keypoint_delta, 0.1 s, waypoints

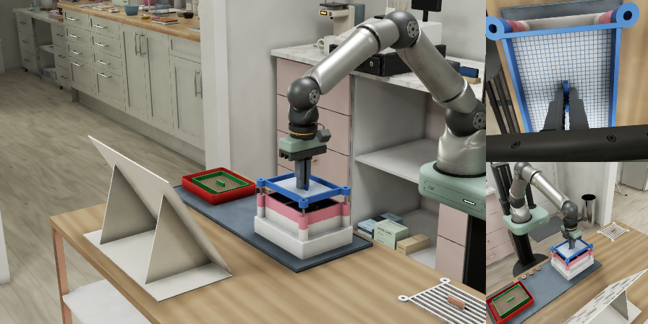R 132 615 1606, 0 100 -1, -83 -1 -56, 5. Base. Camera 771, -1 33 94, 100 2 0

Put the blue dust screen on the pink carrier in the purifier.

R500512500496500497504500503 B500500500
